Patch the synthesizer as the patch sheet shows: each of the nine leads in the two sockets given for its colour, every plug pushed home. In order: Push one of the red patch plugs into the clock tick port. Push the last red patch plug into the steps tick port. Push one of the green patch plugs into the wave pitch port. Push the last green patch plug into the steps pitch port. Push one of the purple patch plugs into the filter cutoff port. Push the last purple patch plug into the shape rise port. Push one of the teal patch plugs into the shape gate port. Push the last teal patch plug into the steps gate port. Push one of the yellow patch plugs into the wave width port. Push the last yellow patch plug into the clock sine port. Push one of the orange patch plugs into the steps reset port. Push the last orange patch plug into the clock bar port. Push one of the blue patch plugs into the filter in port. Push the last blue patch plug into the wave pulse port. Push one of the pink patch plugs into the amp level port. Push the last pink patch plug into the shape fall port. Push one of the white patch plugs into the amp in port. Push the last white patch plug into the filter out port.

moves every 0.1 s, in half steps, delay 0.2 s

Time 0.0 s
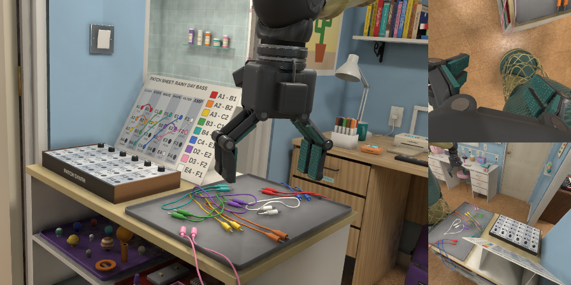C513 R523544394500600500595500531112e613458468

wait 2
R501500501 B500500502
B501500504
R501500501500502500500 B502500506
R503500503 B502500508
R504500504500502500500 B502500510
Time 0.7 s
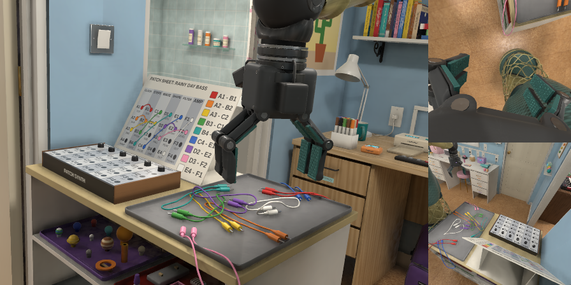C513 R523544394500600500595500531112e612458469

R504500504500502500500 B502500512
R506500506500504500500 B503500513
R507500510500506500500 B504500515
R509500514500506500500 B504500517
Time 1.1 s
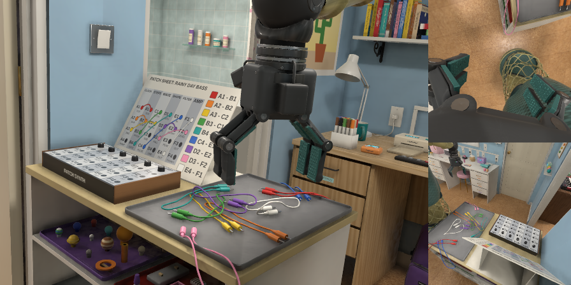C513 R523544392500600500595500532112e609458470

R509500514500504500500 B504500518
R510498513500506500500 B504500519
R511498514500508500500 B505500520
R512500517500508500500 B505500521
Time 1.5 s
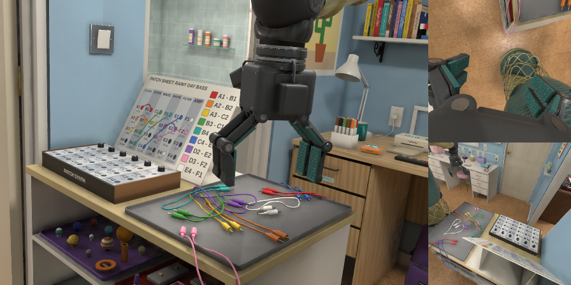C513 R523544391500600500594500533112e607457472

R512500520500508500500 B505500522
R512500520500508500500 B505500523
R513500521501508499500 B506500524
R513500521501508499500 B506500524
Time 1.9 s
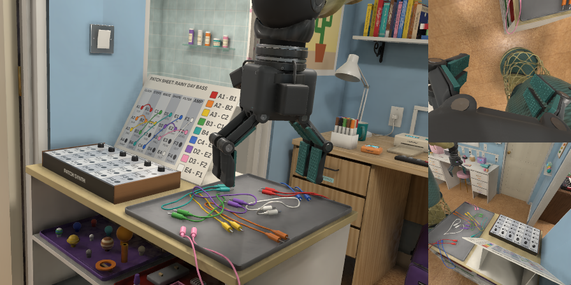C513 R523544390500600500594500534112e602456475

R513500524500508500500 B506500524
R514500522500508500500e524490512 B506500525
R513498524500510500500 B505500525
R513498524500510500500 B505500524
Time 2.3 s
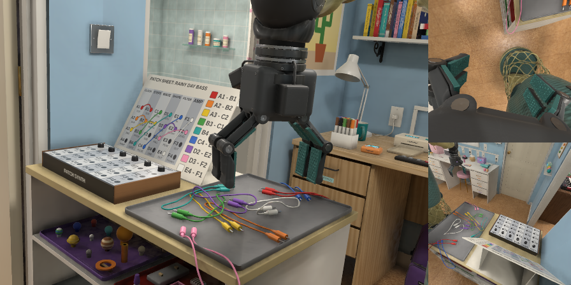C513 R523544390500600500594500535112e598456478

R516500524500510500500 B506500524
R514500525500510500500 B506500524
R512500525500510500500 B505500522
R512500522501508499500 B505500521
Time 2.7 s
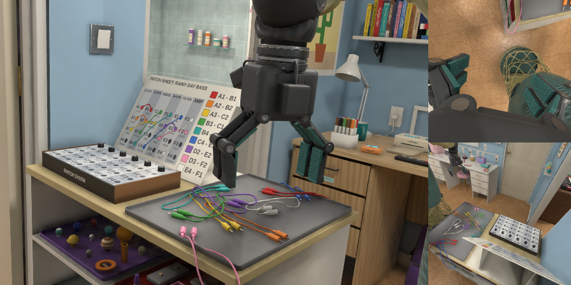C513 R523544390499600500594500534112e594454481

R512498522501508499500 B505500521
R512500522500508500500 B505500520
R513500521500508500500 B504500518
R512500520500508500500 B504500517
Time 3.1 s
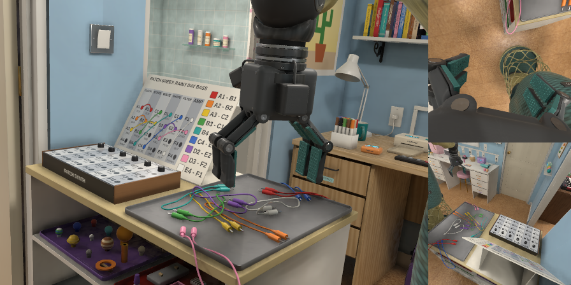C513 R523544390500600501594500534112e589453484

R509500520500508500500 B504500516
R507500518500506500500 B503500514
R509500517500506500500 B503500512
R509498514500506500500 B503500511
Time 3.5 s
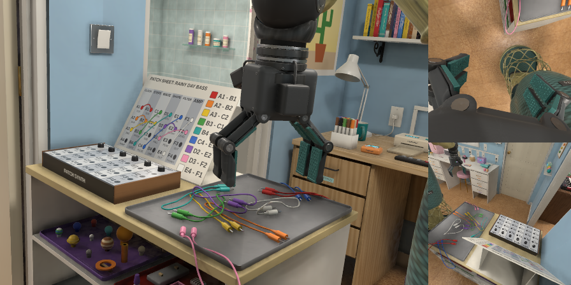C513 R523544391500600500594500533112e586452487

R504500513500504500500e514494503 B502500509
R503500511501504499500 B501500507
R504498510501504499500 B501500505
R504498510500504500500 B501500503
